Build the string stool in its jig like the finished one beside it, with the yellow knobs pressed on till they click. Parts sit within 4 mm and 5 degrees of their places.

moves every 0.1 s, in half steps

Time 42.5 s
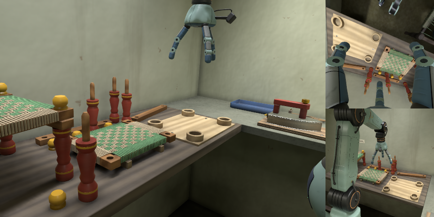C514 R529504448500600500427500431142t500418647i571541647m429541647e599413404

hold
B505501500
B517505500
B532510500
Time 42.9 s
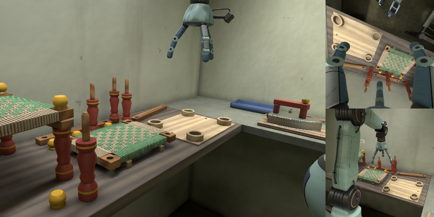C514 R526504450499600500427499431142t500418647i571541647m429541647e596413405

B544513500
B550515500
B548514500
B540512499
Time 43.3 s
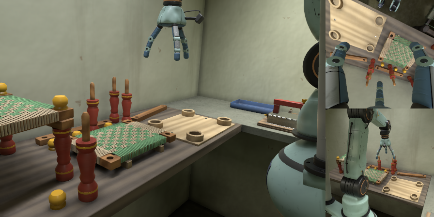C514 R508505460500600500427500431142t500418647i571541647m429541647e578413415

B528508499
hold
hold
hold
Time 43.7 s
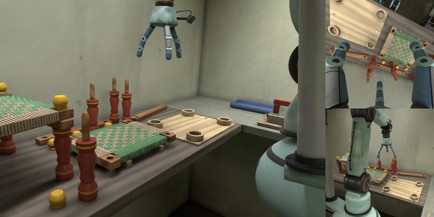C514 R502505464500600499427500431142t500418647i571541647m429541647e572413419

hold
hold
hold
hold
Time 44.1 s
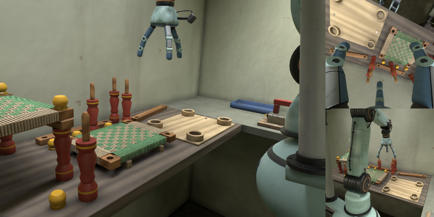C514 R503504463500600500427500431142t500418647i571541647m429541647e572413419

hold
hold
hold
R490504499500506500500t500512500i490494500m510494500
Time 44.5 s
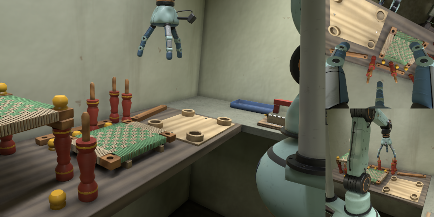C514 R502504463500600500427500432142t500419647i570541647m430541647e572413419

R480506498500514500500
R468510497500522500500t500511499i491495499m509495499
R462514494500528500500t500507499i491495499m509495499
R458514494500530500500t500506500i490495500m510495500
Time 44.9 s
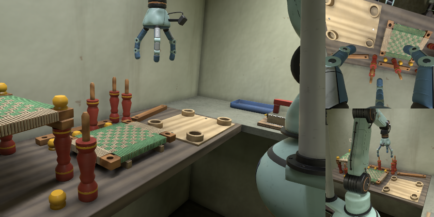C514 R495507462500600500416500446116t500433646i557533646m443533646e567415421

R458514496500530500500t500505500i490494500m510494500
R458514496500530500500t500506500i489494500m511494500
R460514496500528502500t500507500i490494500m510494500
R458514496500528502500t500508500i490494500m510494500
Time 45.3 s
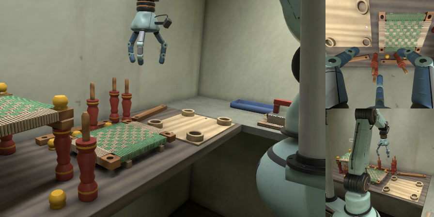C514 R487510461500600500407500463095t500440646i546527647m454527647e561418424

R458514494500528500500t500508500i490494500m510494500
R458514496502530500500t500509500i490494500m510494500
R458514496502530502500t500509500i491495500m509495500
R460514494500530502500t500510500i496497500m504497500
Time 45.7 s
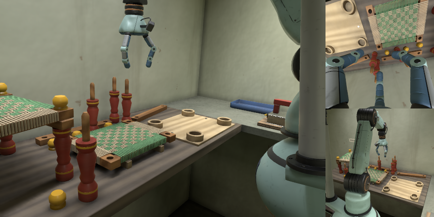C514 R477513460500600500401500487068t500452647i533519647m467519647e553422425

R458514494500530500500t500512500i497498500m503498500
R458512496500530500500t500501500
R458514496500528502500t500508498i486492496m514492496
R460514496500528502500t500505500i499500500m501500500
